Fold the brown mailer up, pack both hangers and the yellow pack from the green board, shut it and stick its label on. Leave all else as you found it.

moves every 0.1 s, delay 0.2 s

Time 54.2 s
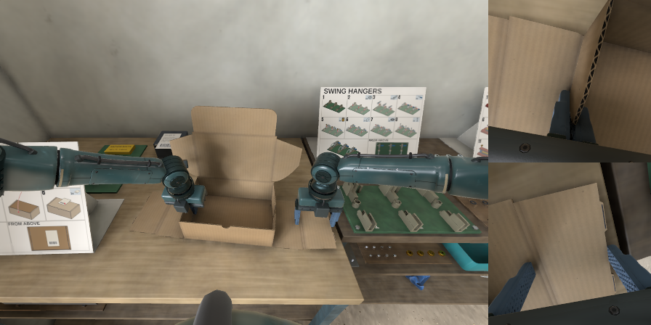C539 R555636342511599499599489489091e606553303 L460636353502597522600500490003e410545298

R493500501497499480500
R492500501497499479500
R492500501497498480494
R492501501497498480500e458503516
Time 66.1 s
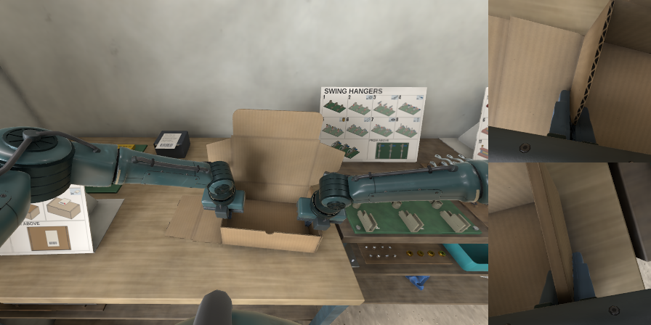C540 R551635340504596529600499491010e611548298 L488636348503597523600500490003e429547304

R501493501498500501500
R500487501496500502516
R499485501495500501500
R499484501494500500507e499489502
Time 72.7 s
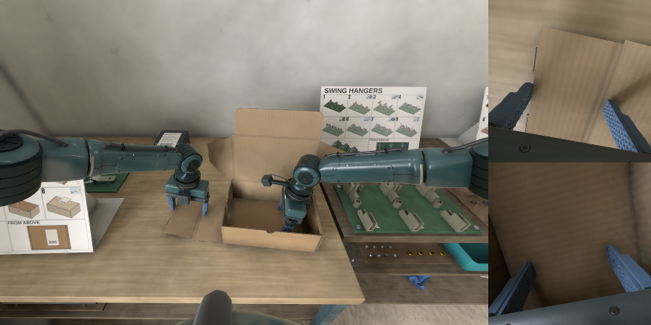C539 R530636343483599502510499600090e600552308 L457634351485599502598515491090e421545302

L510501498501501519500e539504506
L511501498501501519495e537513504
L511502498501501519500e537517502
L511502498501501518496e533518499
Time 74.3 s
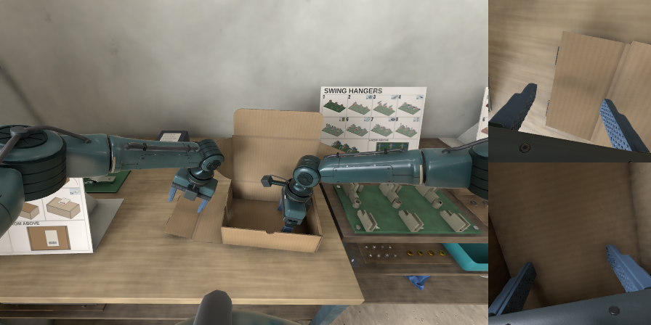C540 R530637342483599502510499600090e599552307 L455625351460592504591540490081e425545303

L487502503498500483500e471501488
L487502503498500484483e473503487
L488503502498500485500e476506487
L489505502498500485483
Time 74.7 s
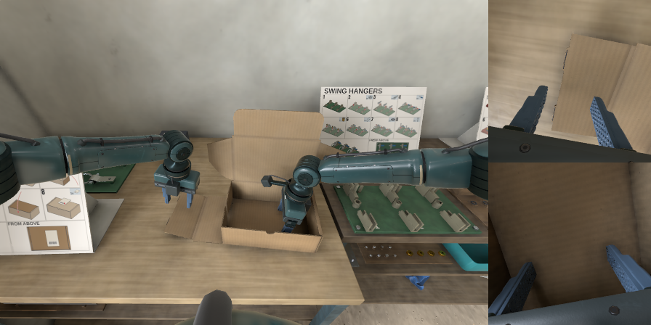C540 R530637342483599502510499600090e599552307 L449625351485599502598516489055e411546298

L488505503498499485500
L488508502498499485482
L490510502498500485500
L491513502498500485486
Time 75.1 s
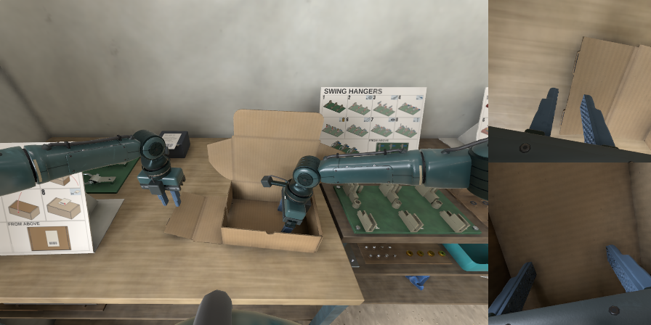C540 R530637342483599502510499600090e599552307 L445626352504600500599496489030e402550292

L494518502498500485500
L498522501498500485500
L507517500499500490500
L513509499
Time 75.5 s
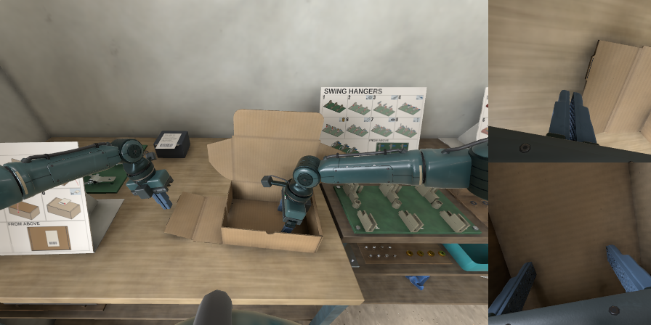C540 R530637342483599502510499600090e599552307 L440630352526596497596474490004e397557288

L511503500
hold
hold
L509489500499500497500
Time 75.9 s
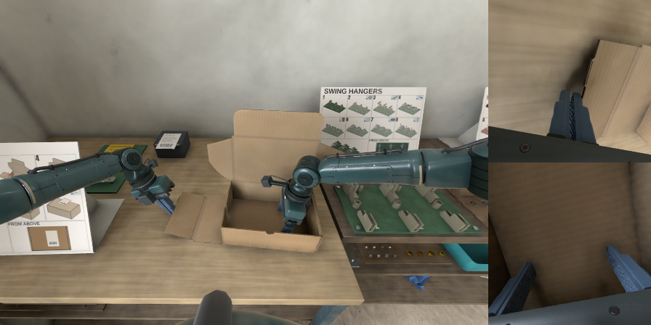C540 R530637342483599502510499600090e599552308 L443636352537593497592463490003e398561288

L517478499499500494500e496491499
L523477498
L526483497500501500511
L523485498500501504500
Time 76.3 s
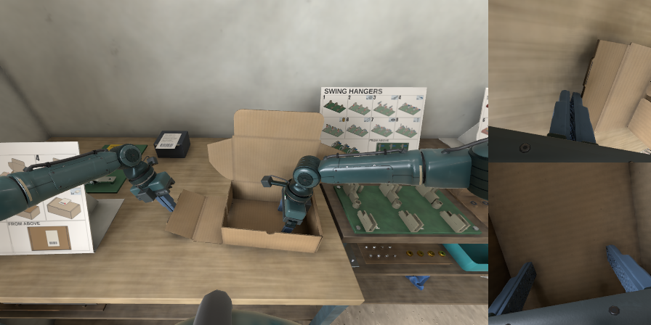C540 R530637342483599502510499600090e599552308 L446631352541591497591459491003e397559287

L521484498500500505523
L519482499500500505500
L519481499500500504518
L520482499500500503500
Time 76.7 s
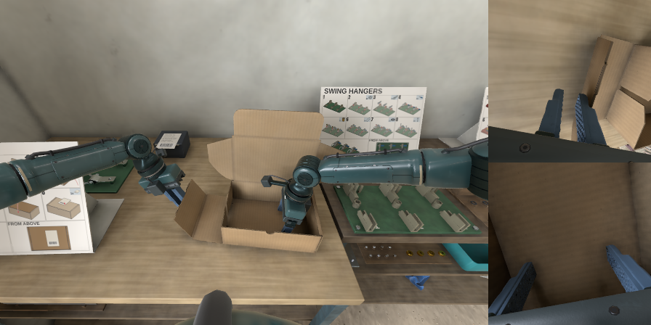C540 R530637342483599502510499600090e599552308 L454624351539592497592461490017e398555289

L521484499500500501519
L523487498e508490506
L524490498499500500519
L526494498500501502500
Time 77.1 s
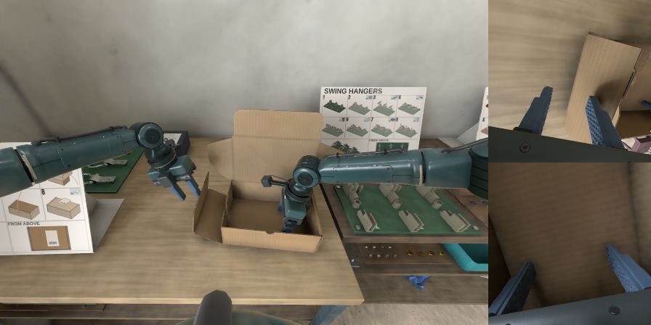C540 R530637342483599502510499600090e599552308 L463615350534594497594466490048e401551292

L530497497500501504515
L530501497500500506500
L530504497500500508504
L529508498501500510500
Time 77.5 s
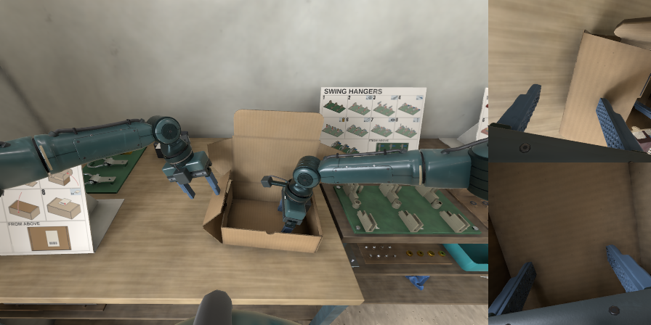C540 R530637342483599502510499600090e599552308 L473612349533595497594467490071e407548296

L528511498501500512500e537492514
L524515498501500515500
L521519499502501516489
L515519499502501513500
